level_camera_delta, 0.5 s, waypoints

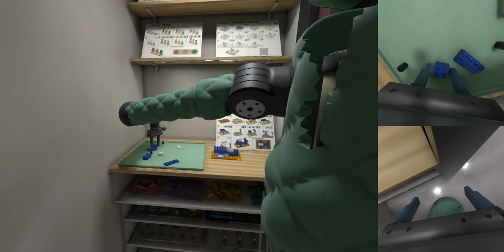R 585 448 781, 11 94 32, 95 0 -32, 110. L -252 448 1336, 0 100 -1, -63 0 -78, 48. Base. Camera 472, 0 22 98, 100 0 0

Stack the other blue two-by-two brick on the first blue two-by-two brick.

R500500499500500500500 L500499499500500500472 B500500500
